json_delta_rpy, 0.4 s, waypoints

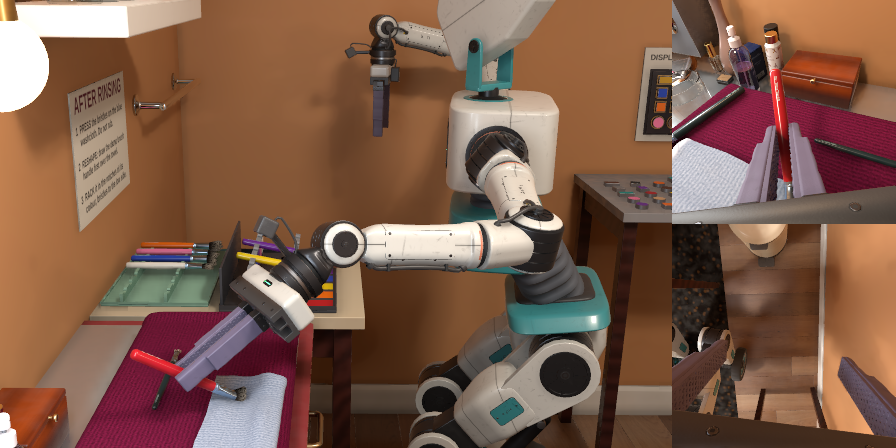R 338 -414 214, 0 0 -100, 0 -100 0, 128. L 433 836 109, 65 54 -53, 64 -77 0, 13. Base. Camera 94 1713 580, 16 -95 -28, -99 -17 1

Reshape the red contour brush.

{"left": {"position": {"x": 0.0, "y": -5.5, "z": 38.7}, "rotation": {"roll": 0.0, "pitch": 0.0, "yaw": -0.5}, "grip": 0.00}}
